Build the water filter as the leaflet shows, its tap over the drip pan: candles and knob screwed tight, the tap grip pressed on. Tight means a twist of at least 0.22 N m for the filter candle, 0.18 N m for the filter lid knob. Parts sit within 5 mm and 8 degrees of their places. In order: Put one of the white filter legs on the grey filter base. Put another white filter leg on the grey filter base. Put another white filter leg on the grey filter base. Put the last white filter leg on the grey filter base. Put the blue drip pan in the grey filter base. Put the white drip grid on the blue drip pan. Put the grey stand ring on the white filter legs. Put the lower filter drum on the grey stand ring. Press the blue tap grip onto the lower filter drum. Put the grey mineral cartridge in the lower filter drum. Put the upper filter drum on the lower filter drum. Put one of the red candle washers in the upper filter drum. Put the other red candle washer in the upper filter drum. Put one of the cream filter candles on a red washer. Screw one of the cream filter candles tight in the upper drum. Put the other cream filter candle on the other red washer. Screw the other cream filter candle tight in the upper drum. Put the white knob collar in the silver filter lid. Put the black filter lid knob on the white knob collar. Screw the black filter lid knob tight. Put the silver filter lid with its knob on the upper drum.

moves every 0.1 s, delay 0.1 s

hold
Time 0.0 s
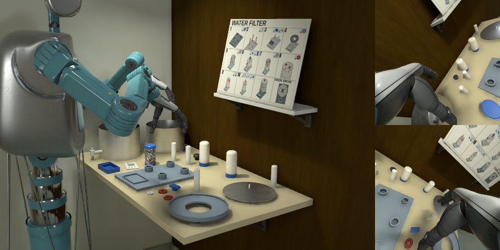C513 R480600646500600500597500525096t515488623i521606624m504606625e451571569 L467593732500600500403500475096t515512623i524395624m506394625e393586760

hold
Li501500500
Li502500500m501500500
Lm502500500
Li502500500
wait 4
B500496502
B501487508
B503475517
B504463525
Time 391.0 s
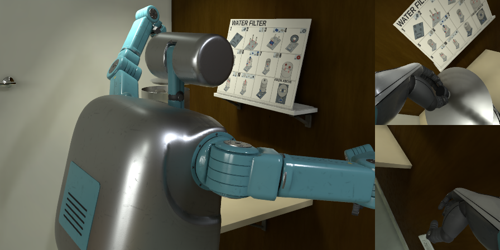C513 R625639553500600500558500581020t516523606i517572608m506543574e595582463 L485547681501600499412500452025t516475624i524434625m507435624e445545623

hold
hold
hold
hold
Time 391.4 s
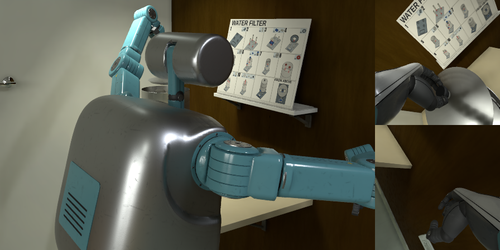C513 R625639553500600500558500581020t516523606i517572608m506543574e595582463 L483547684500600500413501450026t516475624i524434625m507435624e447544622

L493504496499499502500
L486508492498499504500
L484510490497500504500
L487509491497501503500
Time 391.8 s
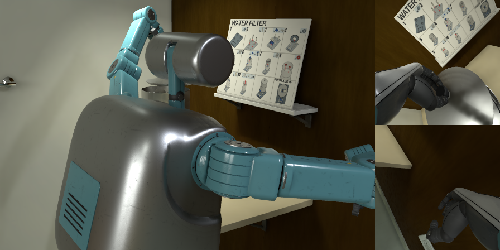C513 R625639553500600500558500581020t516523606i517572608m506543574e595582463 L481549683497600499414497450026t516475624i524434625m507435624e444546623

L492509495498500502500t501471490m499511497
L497508498
L502505500
L504503502500501499500
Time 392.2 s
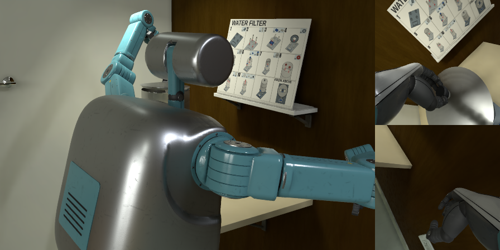C513 R625639553500600500558500581020t516523606i517572608m506543574e595582463 L477553680494600497414493450025t516475624i524434625m506435625e439550623

L502503501502500497500
L499504499503500496500
L497505498502500496500
L498505499501500497500
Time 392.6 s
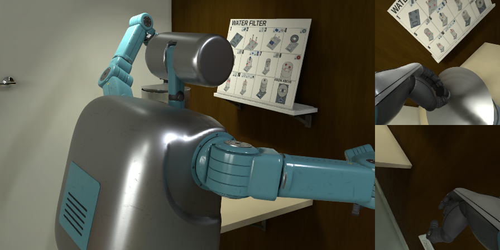C513 R625639553500600500558500581020t516523606i517572608m506543574e595582463 L477555681498600499414497450025t515475624i524434625m506435625e436553623

L499503499501500498500
hold
hold
L500502501t502478494i498512496m500509497
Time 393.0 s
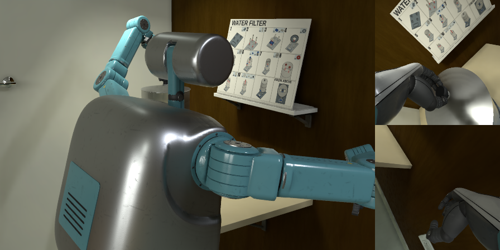C513 R625639553500600500558500581020t516523606i517572608m506543574e595582463 L477556680501600501413501450025t515475624i524434625m505435625e433556623

Lt501492498i499504499m500503499
Lt500501500i500499500m500499500
Lt500501500i500499500
Lt500501500i500498500m500498500
Lt500502500i500498500m500498500
Lt500505500i500494500m500493500
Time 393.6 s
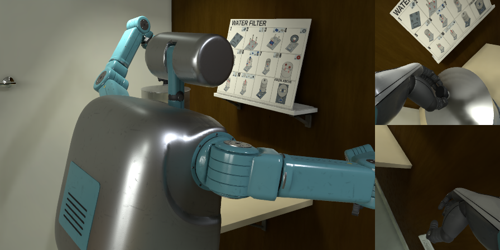C513 R625639553500600500558500581020t516523606i517572608m506543574e595582463 L477556680501600501413501450030t515477624i524432625m505433625e433556623

L500498499t500509500i500491500m500490500
L501487498t500506500m501492500
L504476495t500502500i500496500
L514478483500501500500
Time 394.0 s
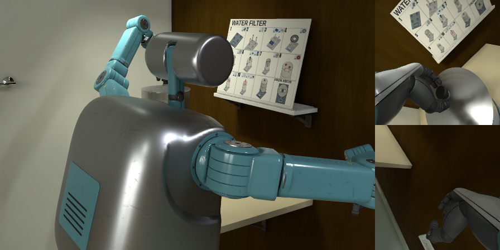C513 R625639553500600500558500581020t516523606i517572608m506543574e595582463 L477554680501600500413501450045t515484624i524424625m506424625e434555623

L524486471500502501500
L530494464500503501500
L533499461499504500500e496504500
L533501460499504500500
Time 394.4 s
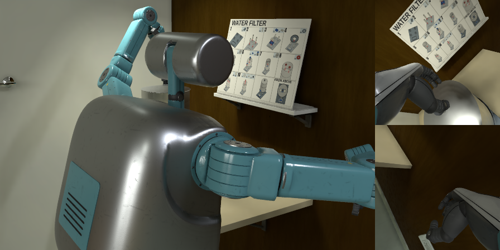C513 R625639553500600500558500581020t516523606i517572608m506543574e595582463 L486547670500600501412500452046t515484624i524423625m506423625e436553623

L532501460499503499500
L533501461499503499500
L533501461499503500500
L530501464499503500500
